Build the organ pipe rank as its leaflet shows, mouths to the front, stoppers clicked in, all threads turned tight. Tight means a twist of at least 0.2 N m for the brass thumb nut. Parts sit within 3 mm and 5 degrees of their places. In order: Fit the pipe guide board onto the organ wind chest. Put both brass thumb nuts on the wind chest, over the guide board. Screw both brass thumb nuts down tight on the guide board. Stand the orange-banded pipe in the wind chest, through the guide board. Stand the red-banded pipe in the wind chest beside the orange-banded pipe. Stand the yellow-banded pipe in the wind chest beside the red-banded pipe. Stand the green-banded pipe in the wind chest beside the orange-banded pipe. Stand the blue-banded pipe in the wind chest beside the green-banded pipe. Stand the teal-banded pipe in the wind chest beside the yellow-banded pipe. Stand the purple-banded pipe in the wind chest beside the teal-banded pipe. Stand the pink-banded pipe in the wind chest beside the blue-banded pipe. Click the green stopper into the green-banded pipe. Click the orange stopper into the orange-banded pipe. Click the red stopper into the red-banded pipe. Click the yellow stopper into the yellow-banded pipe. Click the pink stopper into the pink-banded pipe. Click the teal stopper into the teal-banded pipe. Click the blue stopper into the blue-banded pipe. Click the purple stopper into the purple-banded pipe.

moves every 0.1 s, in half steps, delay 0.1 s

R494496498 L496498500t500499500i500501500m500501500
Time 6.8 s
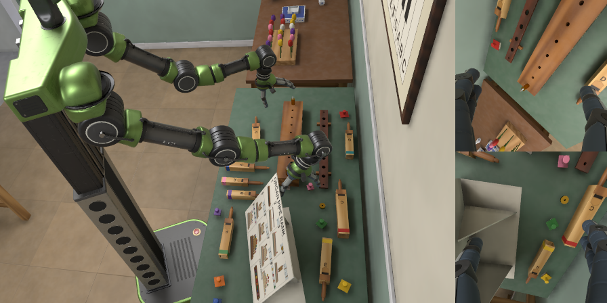C550 R522818459500600500596500527126t500425646i512574647m488574647e459731446 L513805580546588513415548476126t500575645i512426647m488426647e419743554

R506494494502502494500 L496500496502506500500t500491500i500509500m500509500
R526488486504504484500 L492506492504518500500t500488500i500512500m500512500
R544482474506506472500 L488512486508532502500t500489500i500511500m500511500
R554480460506508462500 L482518482512546504500t500489500i500511500m500511500
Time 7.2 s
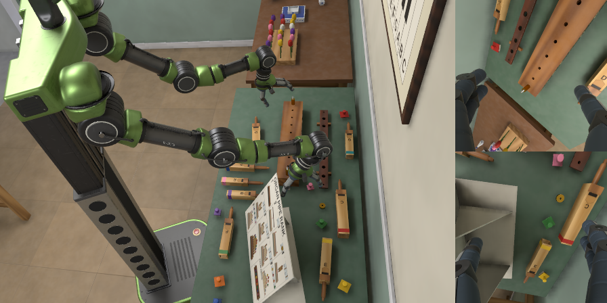C550 R525817458505600501597495525126t500425646i512574647m488574647e459733445 L513806579547588511414548482112t500566646i512436647m488436647e418743553

R550476448506512456500 L478522476514556504500t500489500i500511500m500511500
R541470440508514450500 L476526470516564504500t500489500i500511500m500511500
R525458434506514448500 L472530466516568504500t500489500i500511500m500511500
R509448430506512448500 L472532464518570504500t500489500i500511500m500511500
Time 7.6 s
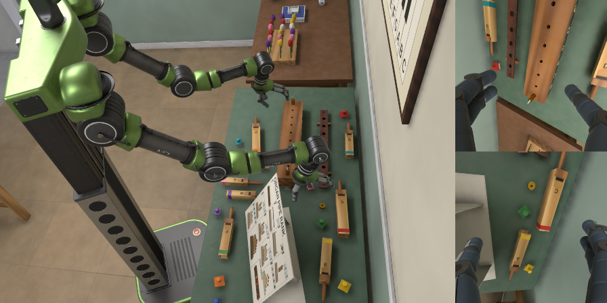C550 R535813450530595504594470518126t500425646i512574647m488574647e450742440 L510810575547588503412546514087t500553646i512448647m488448647e415746551

R495434426504514448500 L470532466518570504500t500489500i500511500m500511500
R481420424504514446500 L472534464518570504500t500489500i500511500m500511500
R469404422502516446500 L470536464518570504500t500495500i500504500m500504500
R461392420500516446500 L470538462518570504500t500484497i500513498m500513498
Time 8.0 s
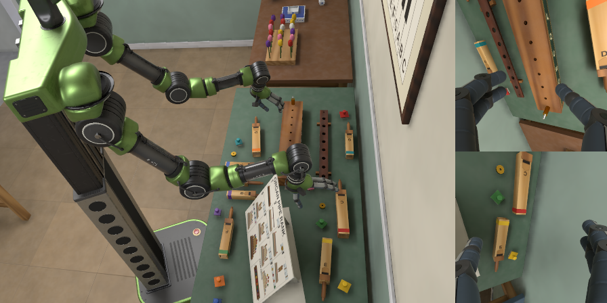C550 R535801437557582504581443510126t500425646i512574647m488574647e433755433 L506816569544590493425540553062t500540646i512461647m488461647e410751547

R465388424498516452500 L470536460518570504500t500495499i500504499m500504499
R473392428498514456500 L468538460518570504500t500484497i500513498m500513498
R487406438498512464500 L468538460518570504500t500506501i500496501m500496501
R498424448498510472500 L470540460518572504500
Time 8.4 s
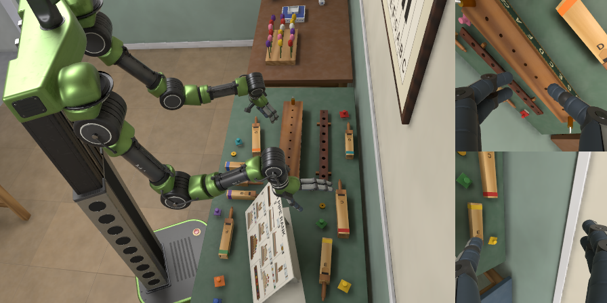C550 R530781423579561497561421503126t500425646i512574647m488574647e415763429 L500823561535592485457530585040t500527644i512471646m488471646e402756543

R504448464498508482500 L470540460518572504500
R504470480 L470538458518570504500i500497500m500497500
L470538458518570504500
L468538458516570504500
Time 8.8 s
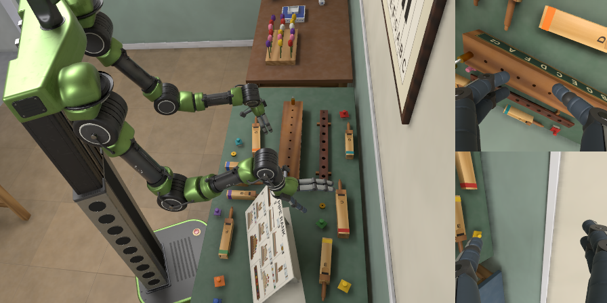C550 R531774418583555494555416502126t500425646i512574647m488574647e415763428 L496830555527595482490521597056t500537645i512464647m488464647e398758541

L468538460516570504500
L468538460516570504500
L470538460518570504500
L472538460518570504500
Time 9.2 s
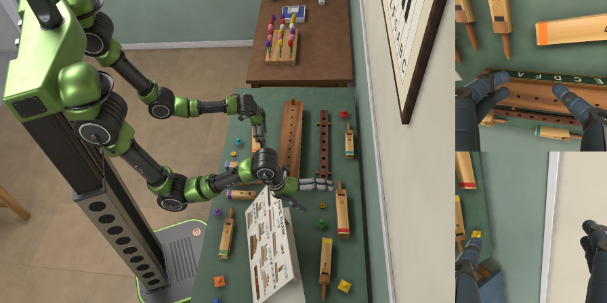C550 R531774418584555494555416502126t500425646i512574647m488574647e415763428 L491836548516597482530512594056t500537645i512464647m488464647e392761538

L472536460518570504500
L472536462516572504500
L472534462516572504500
L472532464516570504500
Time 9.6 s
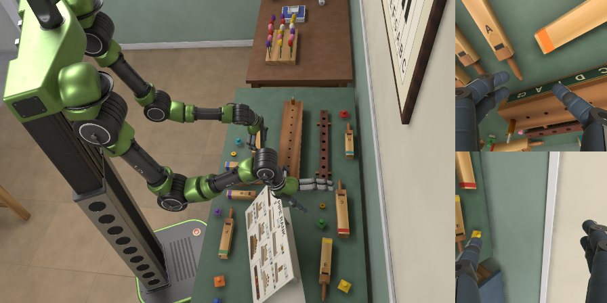C550 R531774418583555494555416502126t500425646i512574647m488574647e415763428 L486843541507599488566504575056t500537645i512464647m488464647e388762536

L474530466516568504500
L478526470514564502500
L482522476512556502500
L484518480510546502500
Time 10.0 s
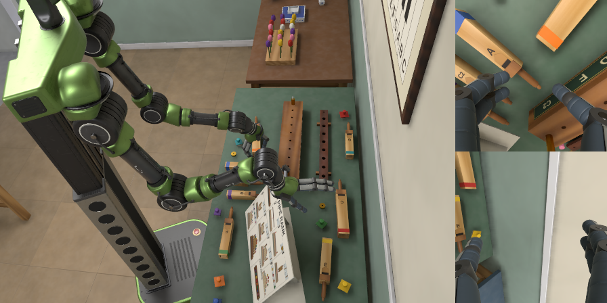C550 R531774418583555494555416502126t500425646i512574647m488574647e415763428 L482848535501600496590501544056t500537645i512464647m488464647e384763535

L490512486508530502500
L494506492504516500500
hold
hold
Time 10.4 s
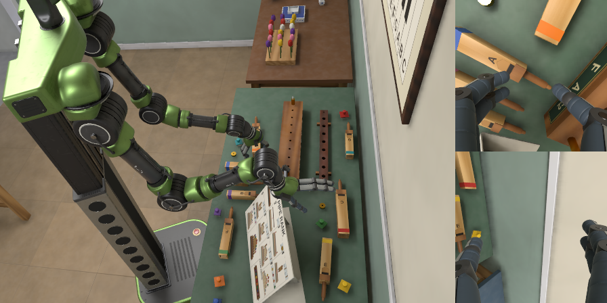C550 R531774418583555494555416502126t500425646i512574647m488574647e415763428 L481850533500600500596500527056t500537645i512464647m488464647e383764535

L498498502
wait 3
R496498500 L496498502
R494496500
hold
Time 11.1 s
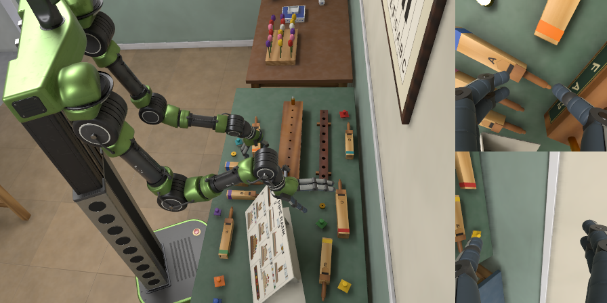C550 R531774418583555494555416502126t500425646i512574647m488574647e415763428 L481850533500600500596500527056t500537645i512464647m488464647e383764535

R496496502 L496498500
hold
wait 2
L498496502
R498490500e502490500 L498490502e504490500
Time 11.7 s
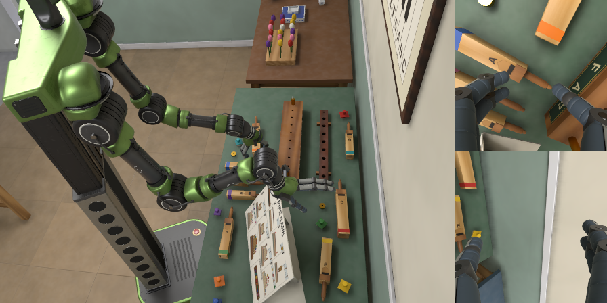C550 R530774418583555494555416502126t500425646i512574647m488574647e415763428 L480850533500600500596500527056t500537645i512464647m488464647e382764535

R496478500e502480500 L498478502e504480500
R496472500e502472500 L498474500e504472500
R496478502e502478500 L498478500e504478500
hold
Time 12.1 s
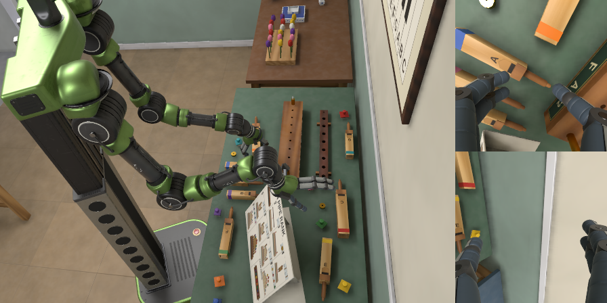C550 R530771418584555494555416502126t500425646i512574647m488574647e415761428 L480847533500600500596500527056t500537645i512464647m488464647e382762535

hold
hold
hold
R498498500 B503503498
B508508493
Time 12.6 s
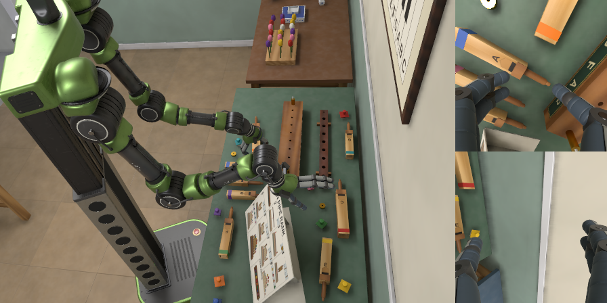C550 R530770418583555494555416502126t500425646i512574647m488574647e415759428 L481846533500600500596500527056t500537645i512464647m488464647e383760535

L498500502 B515515487
B522522482
B530528477
B536534472
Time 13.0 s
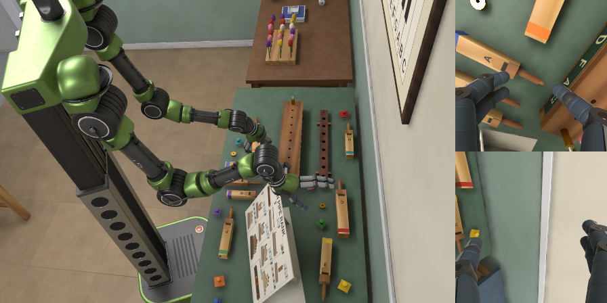C550 R532770418583555491555416500126t500425646i512574647m488574647e417759433 L486846535500600500597500524056t500537645i512464647m488464647e388760541

B541538467
B545542464
B549545461
B551548459
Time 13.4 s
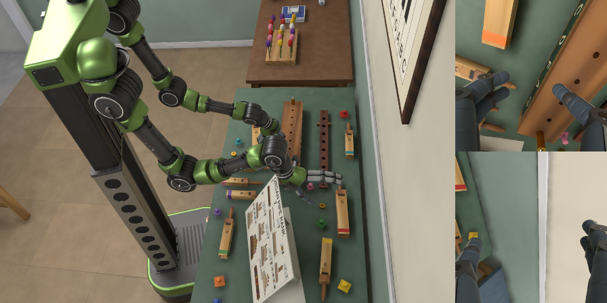C550 R538770422582555483555416495126t500425646i512574647m488574647e425759446 L503846543500600500599500515056t500537645i512464647m488464647e406760556

B553549458
B553549458
B552548458
B550546460
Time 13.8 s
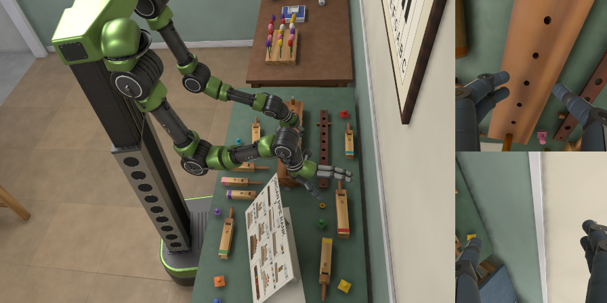C550 R547770425579555472554416488126t500425646i512574647m488574647e439759467 L528846550500600500600500502056t500537645i512464647m488464647e437760578

B548544462
B544541465
B538536469
B533531474
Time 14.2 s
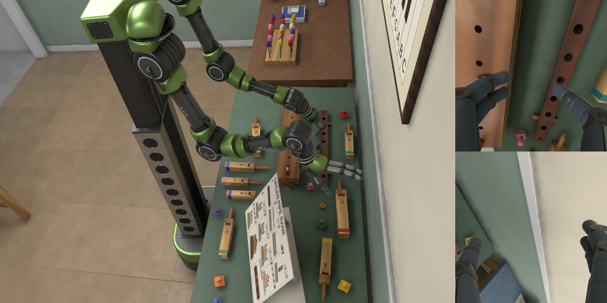C550 R554770427576555465552416483126t500425646i512574647m488574647e449759476 L547846552500600500600500492056t500537645i512464647m488464647e455760588

B527526478
B520520483
B512512489
B506505495
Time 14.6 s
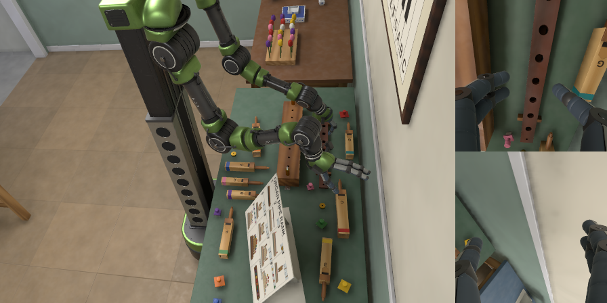C550 R559770428573555460551416479126t500425646i512574647m488574647e457760485 L561847553500600500599500485056t500537645i512464647m488464647e472760595

hold
hold
hold
hold
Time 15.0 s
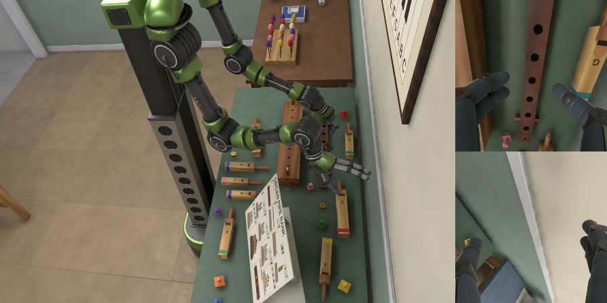C550 R558770427573555459551416479126t500425646i512574647m488574647e457760485 L561846553500600500599500485056t500537645i512464647m488464647e473760595

hold
hold
hold
hold
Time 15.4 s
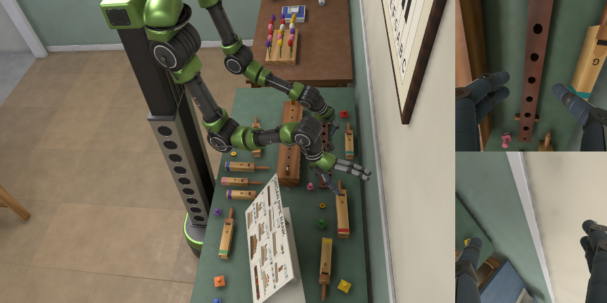C550 R559770427573555459551416479126t500425646i512574647m488574647e458759485 L561846553500600500599500485056t500537645i512464647m488464647e473760595

hold
E507495
E526480
E550461
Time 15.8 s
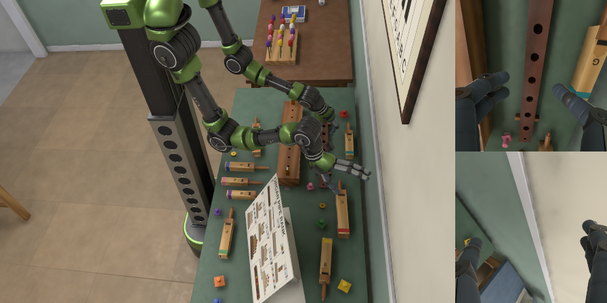C550 R559770427573555459551416479126t500425646i512574647m488574647e458759485 L561846553500600500599500485056t500537645i512464647m488464647e473760595

E562452
E552460
hold
hold
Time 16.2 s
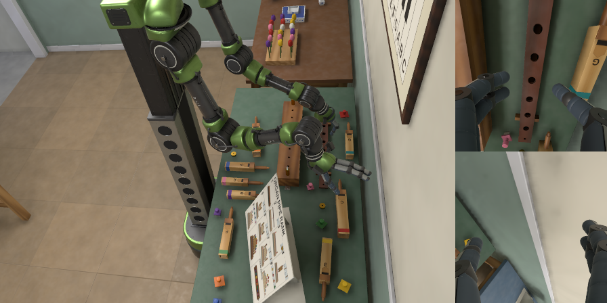C550 R559770427573555459551416479126t500425646i512574647m488574647e458759485 L561846553500600500599500485056t500537645i512464647m488464647e473760595

hold
hold
hold
hold
L500512500
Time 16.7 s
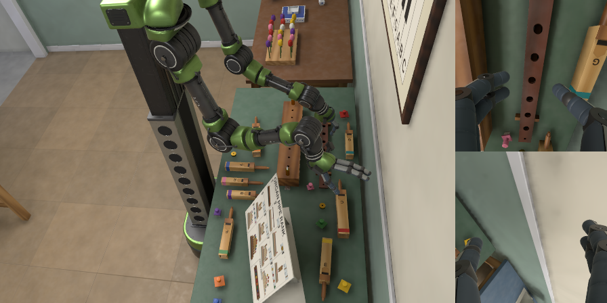C550 R559770427573555459551416479126t500425646i512574647m488574647e458759485 L561846553500600500599500485056t500537645i512464647m488464647e473760595

L502526498
L501538496
L503542493500502500500
L501540496
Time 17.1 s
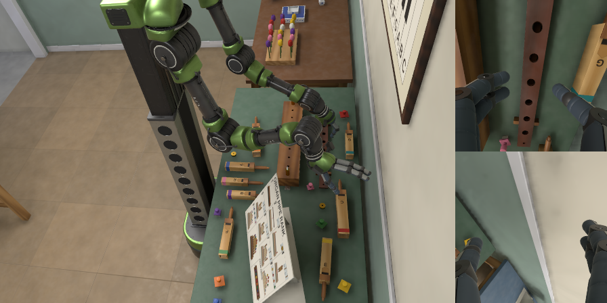C550 R559770427573555459551416479126t500425646i512574647m488574647e458759485 L562851552500600500599500485056t500537645i512464647m488464647e475760594

L501534496
L500522498
hold
hold
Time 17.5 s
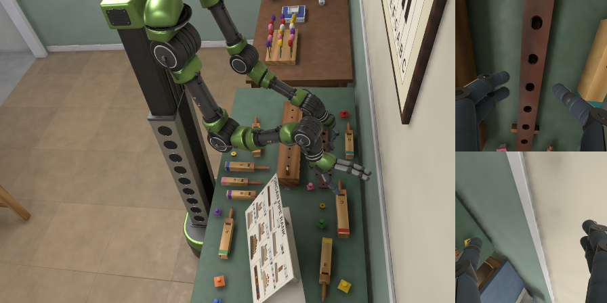C550 R559770427573555459551416479126t500425646i512574647m488574647e458759485 L562856551500600500599500484056t500537645i512464647m488464647e479758591

hold
R498498502 L499516504
L499534504500500498500
L499546504
L498542502
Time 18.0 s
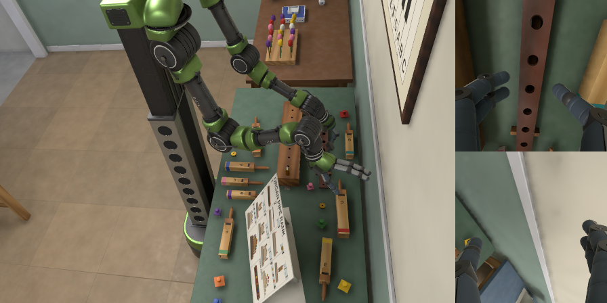C550 R559770427573555459551416479126t500425646i512574647m488574647e458759485 L562860552500600500599500484056t500537645i512464647m488464647e482756589

L498536502
L498528502t500496500i500504500m500504500
L496520503t500488500i500512500m500512500
L496512503t500488500i500512500m500512500
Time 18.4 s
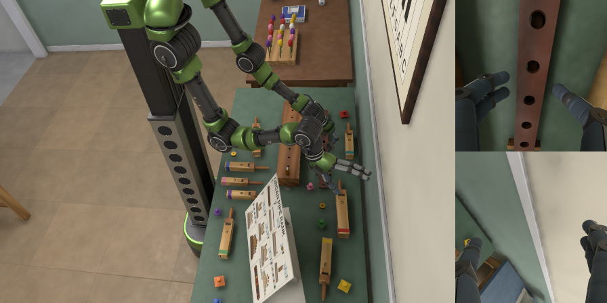C550 R559770427573555459551416479126t500425646i512574647m488574647e458759485 L562866552500600500599500484055t500537645i512464647m488464647e487754587

L498506502t500496499i500503499m500503499
Lt500487496i500510498m500510498
Lt500476490i500519494m500519494
Lt500470487i500525492m500525492
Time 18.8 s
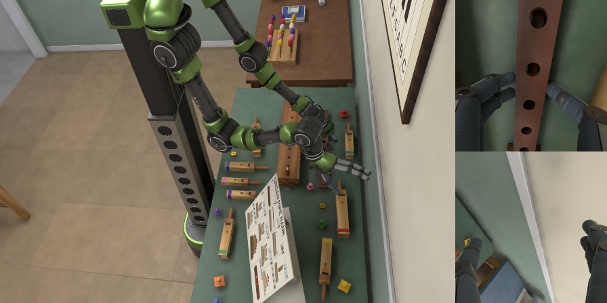C550 R559770427573555459551416479126t500425646i512574647m488574647e458759485 L562868552501600500599499484037t500527645i512473646m488473646e490752585

hold
Lt500471487i500525491m500525491
Lt500471488
L496496503
L498492502
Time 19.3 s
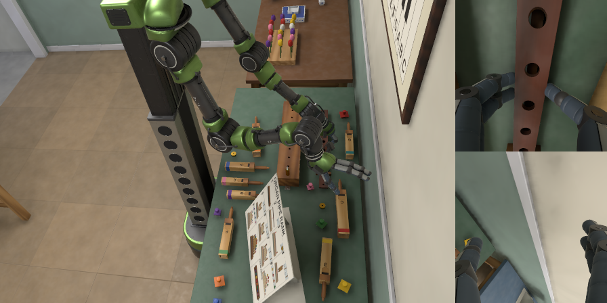C550 R559770427573555459551416479126t500425646i512574647m488574647e458759485 L562868552500600500599500484034t500525644i512474646m488474646e490752585

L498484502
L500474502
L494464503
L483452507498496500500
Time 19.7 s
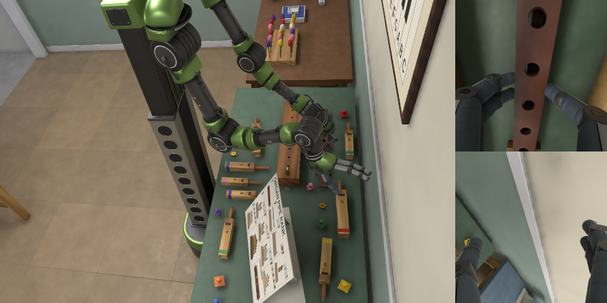C550 R559770427573555459551416479126t500425646i512574647m488574647e458759485 L563865552500600500599500484034t500525644i512474646m488474646e487754587

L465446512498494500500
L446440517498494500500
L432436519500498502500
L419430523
